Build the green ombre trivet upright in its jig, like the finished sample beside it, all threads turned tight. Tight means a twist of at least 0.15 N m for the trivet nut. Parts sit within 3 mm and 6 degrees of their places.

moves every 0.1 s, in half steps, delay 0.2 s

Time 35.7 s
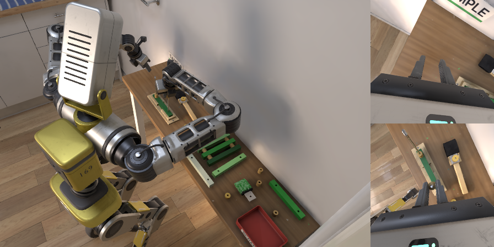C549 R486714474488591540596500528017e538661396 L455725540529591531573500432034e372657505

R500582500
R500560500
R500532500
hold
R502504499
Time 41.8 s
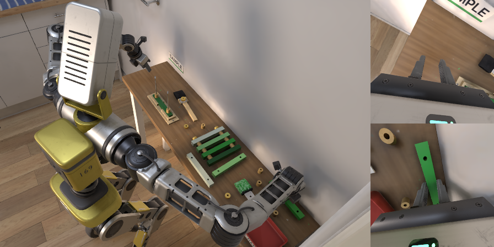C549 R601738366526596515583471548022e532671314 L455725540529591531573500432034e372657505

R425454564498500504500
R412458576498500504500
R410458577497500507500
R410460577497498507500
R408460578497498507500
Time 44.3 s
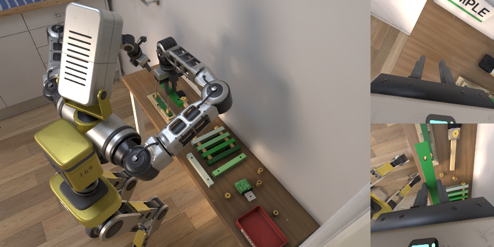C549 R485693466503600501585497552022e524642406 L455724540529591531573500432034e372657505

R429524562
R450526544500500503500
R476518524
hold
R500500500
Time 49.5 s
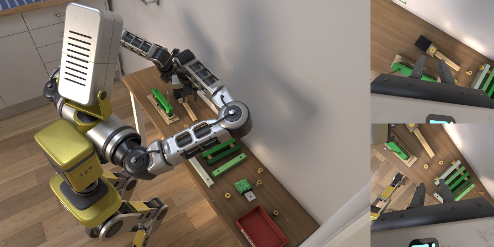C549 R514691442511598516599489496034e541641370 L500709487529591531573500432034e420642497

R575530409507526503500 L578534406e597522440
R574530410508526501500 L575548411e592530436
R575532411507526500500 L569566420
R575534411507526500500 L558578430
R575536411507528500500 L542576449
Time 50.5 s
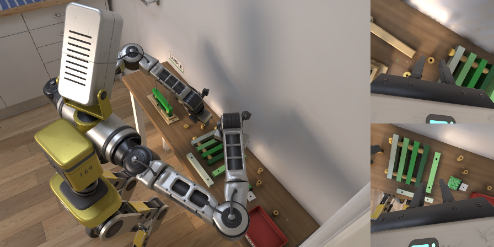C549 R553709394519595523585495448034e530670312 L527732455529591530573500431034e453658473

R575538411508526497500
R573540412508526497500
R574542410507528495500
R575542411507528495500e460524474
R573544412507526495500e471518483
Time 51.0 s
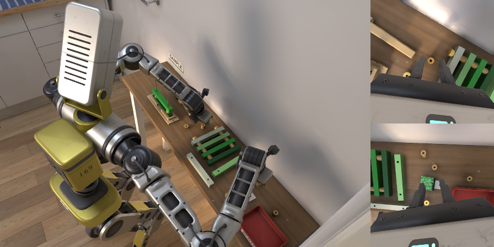C549 R573720371527593524570498428034e516680300 L527732455529591530573500431034e453658473

R568546419507526495500e476516487
R553544436505522497500
R536538458505516497500
R520524479
hold
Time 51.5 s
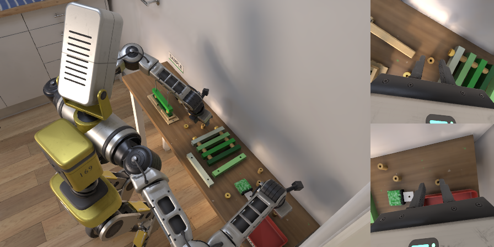C549 R588731352535591523554501416034e511683297 L527732455529591530573500431034e453658473

R498500501499500498500
hold
hold
hold
hold
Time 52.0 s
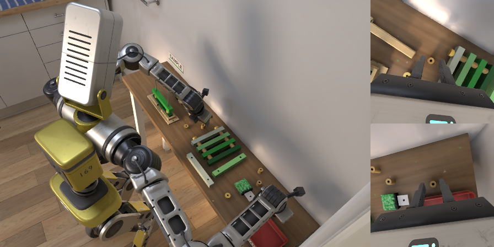C549 R589732351536591522553500415034e511683296 L527732455529591530573500431034e453658473

L498510501
L498522501
L498530501
L500530500
L500524500
L500518500
L500512500
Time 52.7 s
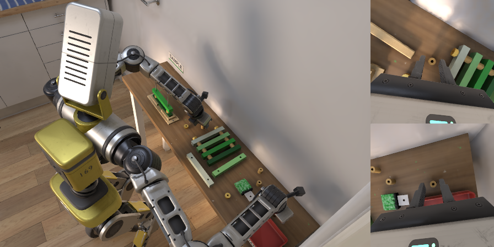C549 R589732351536591522553500415034e511683296 L527738456529591530573500431034e454662473

L500508500502500499466
hold
hold
hold
hold
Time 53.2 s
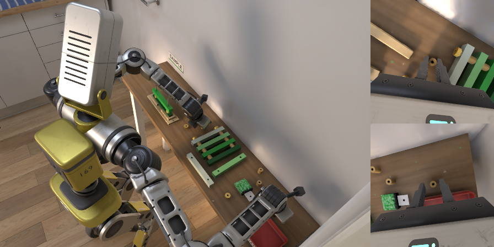C549 R589732351536591522553500415034e511683296 L527740455529590531573500431017e454663473

hold
L500496503e500490497
L496474505500496500500
L489448508500492500500
L466428524498482501500
L443418540498474501500
L429416549500468500500
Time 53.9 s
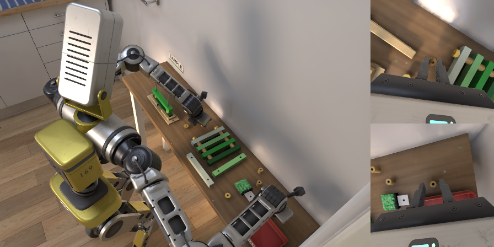C549 R589732351536591522553500415034e511683296 L525733457528590532575500434017e451656475

L423418551501468502500e443436537
L421422555501468502500e438438533
L421422555501468502500e432444532
L420424556498466501500e430452532
L418426554498466501500e425456528
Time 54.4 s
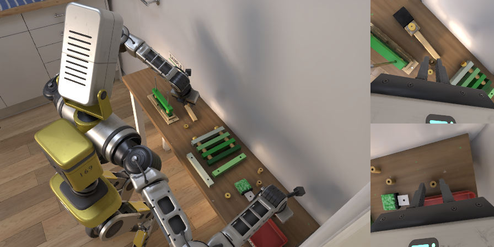C549 R589733351536591522553500415034e511683296 L506712470518590539591500458017e435640485

L414432558501468502500e421462526
L410442560501468502500e418470526
L407464562501468502500e417482528
L407492562500468503500e420498529
L429520549498474501500e444510524
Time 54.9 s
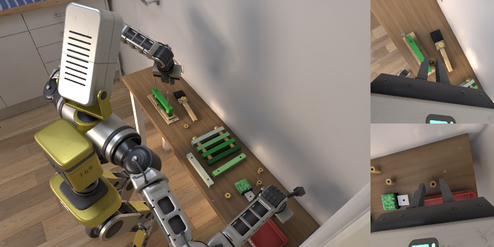C549 R589732351536591522553500415034e511683296 L486695483508591542598499483017e418632491

L456534531500482500500
L479526515501490502500
R502500499
hold
hold
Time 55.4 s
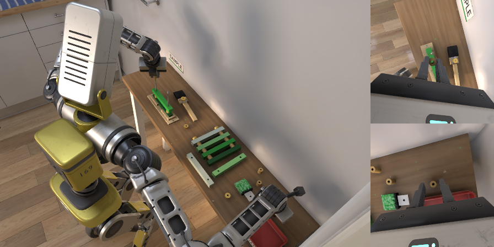C549 R589732351536591522553500415034e511683296 L470699494498591542600500503017e406633497

R501510502 L500502514
R501520502 L499502527
R501528502 L498504526
R500530500 L499506516
R502524499 L499510506502500499500
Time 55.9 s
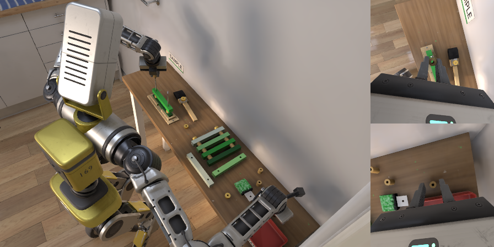C549 R589735351536591522553500415034e511683297 L470699498498591542600500503017e404634498

R502518499e501506502 L500514500
R500512500 L500520500
R500506500500502500466 L500528500
R498502501 L500550500
L500572500e517526510
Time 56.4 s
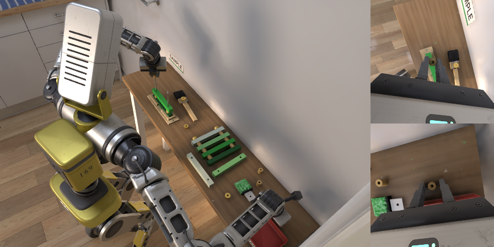C549 R590740351536591522553500415034e512683297 L470703499499590543600500503017e405637499

L500584500e521530510
R502500499 L502580499e521532510
R502492499 L502558499
R500480500 L500530500
R498462501 L500510500
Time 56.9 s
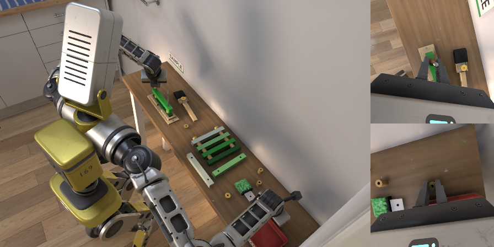C549 R589740351536591522552500415016e512683297 L470721499499590543600500503017e410644501

R500452500e496504498
R500466500 L500502500
R500486500
hold
hold
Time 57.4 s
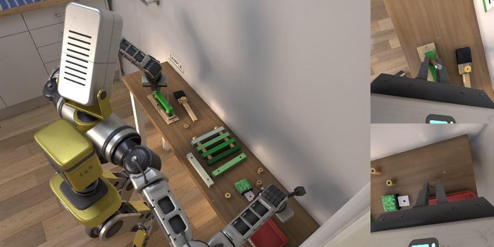C549 R589732351536591522552500415016e511683297 L470724499499590543600500503017e410645501

R483496521500492500500 L500502500498500501512
R463488545500484500500 L499500496
R443480569500478500500e500500500 L500484478
R429476584500474500500e504502502 L497464458499496498500
R422476591501472502500e512498506 L483450444494480499500
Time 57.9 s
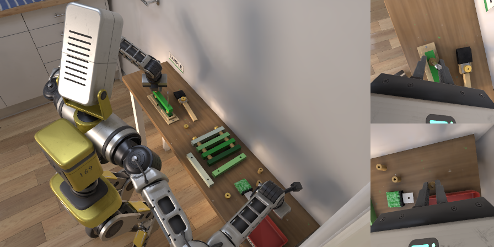C549 R584730358535591524558500419016e511683297 L470724498498591542600500503029e411644501

R419476593501470502500e525486514 L461448447489460498509
R420474595501470502500e531482517 L427462473484438494500
R419474593500470500500e538480523 L401480505480424492500
R419472593500470500500e547476536 L398492535479418490500
R420474592500470500500e553470541 L411496555479416488500
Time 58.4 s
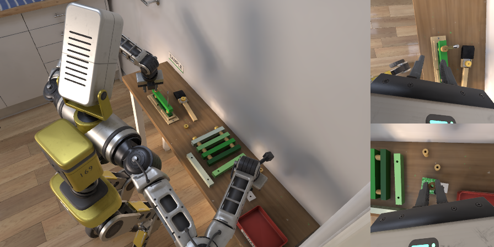C549 R564723382527591533577500437016e518680300 L459712488489594532593499536038e400640501

R423474593501470502500 L438496575482416485500
R420476592501470502500 L465496593486418483500e421528502
R420472592500470500500 L489496603489418481500e451520500
R420474592500470500500 L503496605493422480500e474516501
R420474592501470502500 L510496591496434483500e490514502
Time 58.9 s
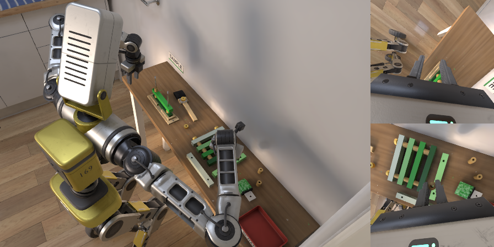C549 R542716406517591539592500460016e533669315 L442711506489599506542500591038e376647503

R420474592501470502500 L511496568500450486500e498506501
R422474591500470500500e533440611 L508498536501472492500e498504501
R419474590500470500500e524444618 L504500512500490497500
R419474590501472502500e512450616 L501500502
R419474590501470502500e501456616
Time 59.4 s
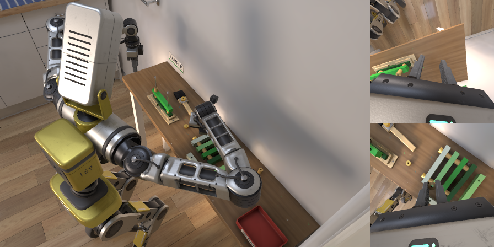C549 R523710428507591541599500484016e543656338 L444710524500600500498500600038e375649504

R419474590503470500500
R419474590502470499500
R421474589500470500500
R424474587501472502500
R437480571501478502500e470486579
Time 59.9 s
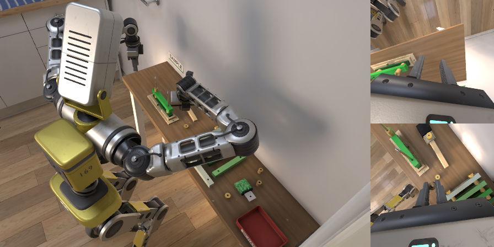C549 R500703455495591541599500513016e541645375 L444710524500600500497500600038e375649504

R453484552503484500500
R475490527502490499500
hold
hold
hold
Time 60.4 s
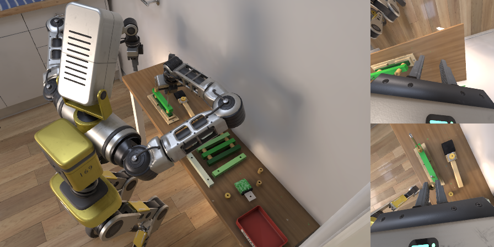C549 R487698469488591540596500529016e536643389 L444710524500600500497500600038e375649504

hold
hold
R497500517
R492502530
R491504528
R496504515
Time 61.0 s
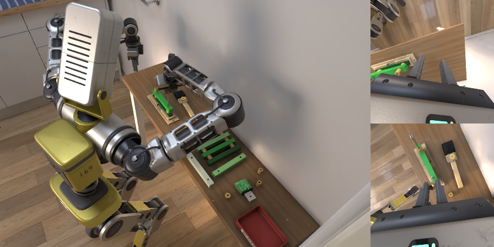C549 R487698471488591540596500529016e535643391 L444710524500600500497500600038e375649504

R499508506
R500514503
R500522500
R500528500
R500550500
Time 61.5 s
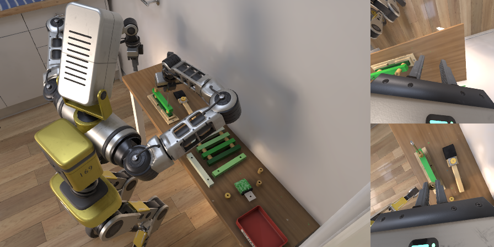C549 R486701474488591540596500529016e534644394 L444710524500600500497500600038e375649504

R500572500
R500584500
R500580500
R500558500
R500530500e501510504
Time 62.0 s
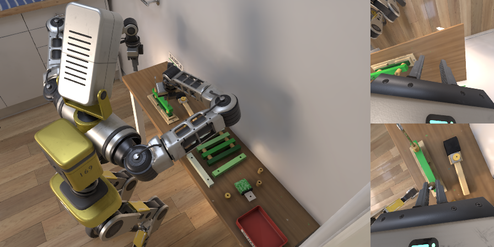C549 R486715474488591540596500529016e535650396 L444710524500600500497500600038e375649504

R500512500e500498500
hold
hold
hold
R500502500500500500513
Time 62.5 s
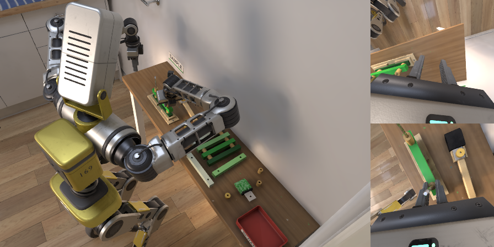C549 R486723474488591541596500529016e535654397 L444710524500600500497500600038e375649504

hold
hold
hold
R504494485
R513482459498502501500
R536482433494514499500
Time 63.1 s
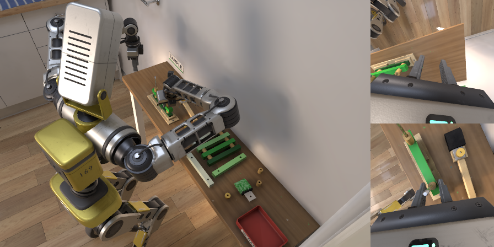C549 R486724474488591541596500529029e536654396 L444710524500600500497500600038e375649504

R565498415489532498500
R587512408483546497500e527488420
R596516406482552498500e524490415
R597518405481552501500e520498413
R597520405480552502500e517508413
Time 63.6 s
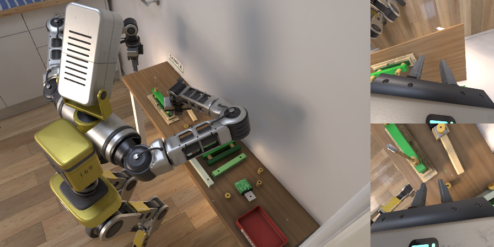C549 R498722457496593536600500509029e542651382 L444710524500600500497500600038e375649504

R595520405481552504500e511512412
R593522406482552505500e506516411
R593520406483552507500
R593520406483552507500
R593520406482552510500
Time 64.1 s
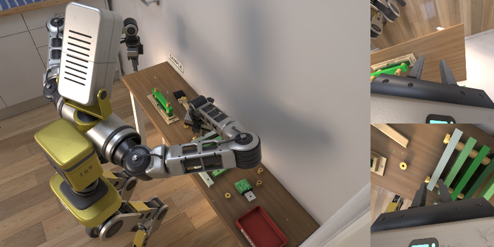C549 R526728429507598517591501458029e545654352 L444710524500600500497500600038e375649504

R591518410484552511500
R580516420488546511500
R562514435491536509500
R541510457493524505500
R519504482
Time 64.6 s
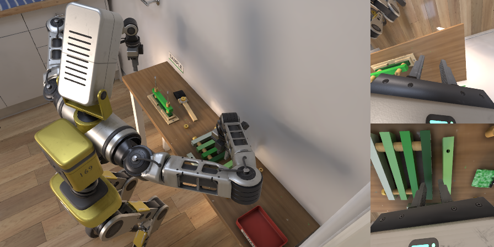C549 R548732406501600502563501422029e542661334 L444710524500600500497500600038e375649504

hold
R498500501500500500500
hold
hold
R501500502
hold
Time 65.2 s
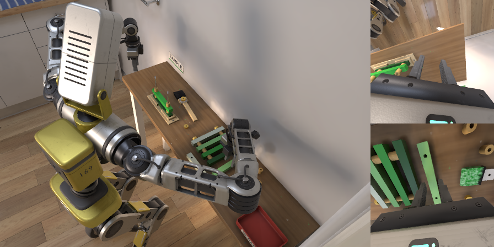C549 R552733402500600500557500418029e542662333 L444710524500600500497500600038e375649504

R501510502
R501522502
R501530502
R501530502
R500526500
R500518500
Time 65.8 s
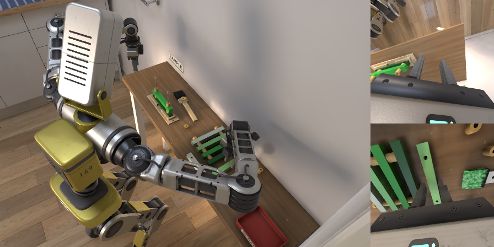C549 R552737403500600500557500418029e543663334 L444710524500600500497500600038e375649504

R500512500
R500506500499500498471
hold
R500500500500500500500
hold
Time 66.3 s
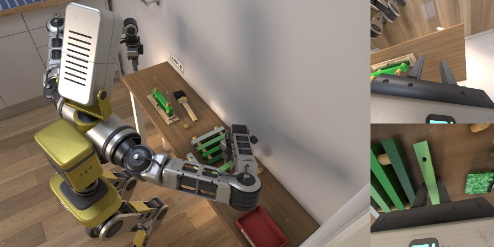C549 R552742403500600500557500418021e543664335 L444710524500600500497500600038e375649504

hold
hold
R500496500
R500472500
R496444505500496500500
R474424526500482500500
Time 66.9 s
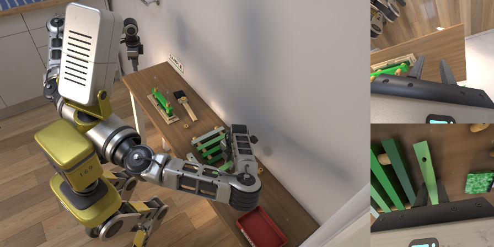C549 R552741403500600500557500418021e543664335 L444710524500600500497500600038e375649504

R450420547500466500500
R430426564500458500500
R421438572500456500500
R419444576500456500500e507454583
R417448577500458500500e501452589
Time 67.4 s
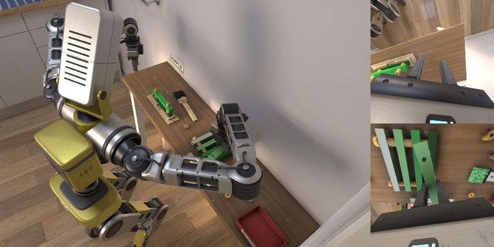C549 R539721415500600500578500437021e545656344 L444710524500600500497500600038e375649504

R416448578500458500500e495456594
R415450577500458503500e487460597
R415450577500456503500
R416450578501456502500
R416452578503458500500
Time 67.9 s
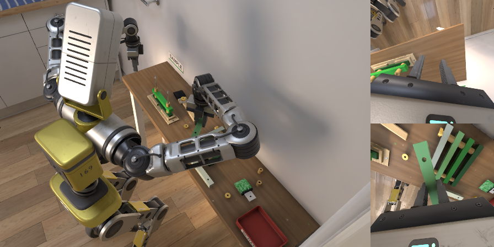C549 R516707436500600499596500473021e542644369 L444710524500600500497500600038e375649504

R416456578500458500500
R414460579500456500500
R412466583501456502500e440482596
R412474583501458502500
R409484583502458499500
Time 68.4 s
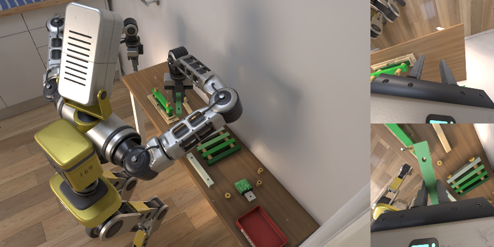C549 R496696455500600499600500509021e534640390 L444710524500600500497500600038e375649504

R409502583502458499500
R416518578501458502500
R434530563501466502500
R455534544503476500500
R479524522502488499500
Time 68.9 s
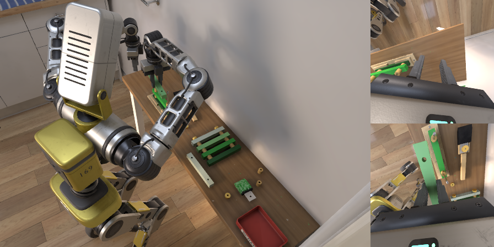C549 R471697477500600499588501548021e511642417 L444710524500600500497500600038e375649504

hold
hold
hold
R517500510
R535498522
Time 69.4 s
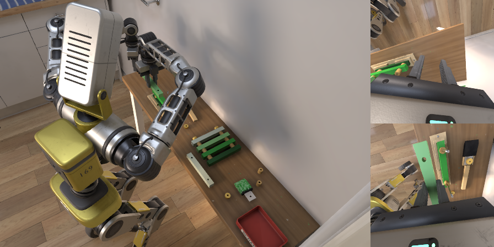C549 R468700480500600500585500552021e508644420 L444710524500600500497500600038e375649504

R543500526
R539500524
R529502517
R517504510
R508510504
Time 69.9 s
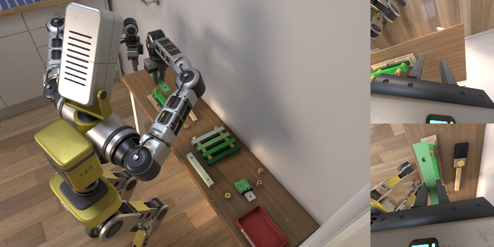C549 R477700486500600500585500552021e508647421 L444710524500600500497500600038e375649504

R501514502
R500520500
R500526500
R500540500
R500554500
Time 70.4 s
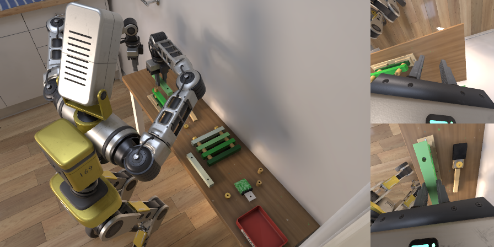C549 R478704486500600500585500552021e509649421 L444710524500600500497500600038e375649504

R500564500500500500500
R499564498
R500542500
R500526500
R500512500
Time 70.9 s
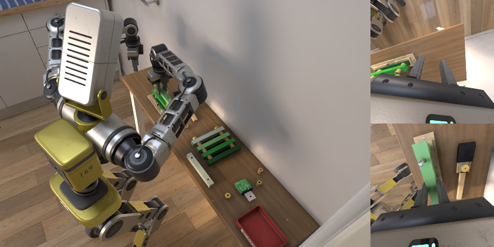C549 R478718486500600500585500552021e511655422 L444710524500600500497500600038e375649504

hold
hold
R498504501501500502513
hold
hold
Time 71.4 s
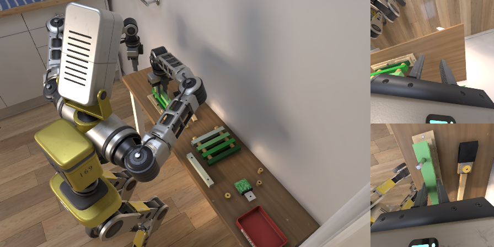C549 R478719486501600500585500552022e510656423 L444710524500600500497500600038e375649504

hold
R500494500
R500470500
R503444498500502500500
R517418483504512502500
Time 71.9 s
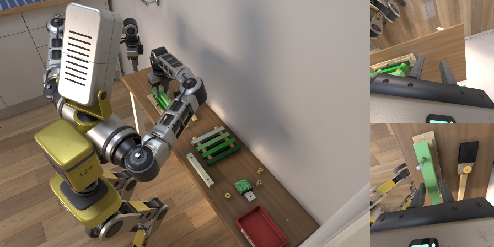C549 R478718486500600500585500552034e511655422 L444710524500600500497500600038e375649504

R532406465507522503500e540440453
R551412447508526504500e558442433
R560428436508528504500e566454420
R572458425508528504500e572472408
R581484417508528504500
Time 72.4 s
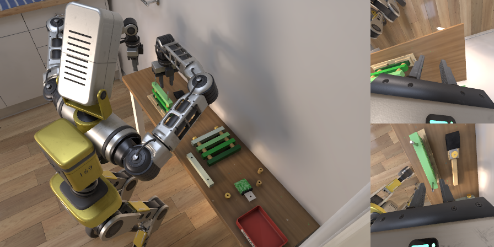C549 R488696476498600506593500536034e522642408 L444710524500600500497500600038e375649504

R585504412507528503500
R584512414508528501500
R583518416508528501500
R583522416508528501500
R584526414507528500500e530524382
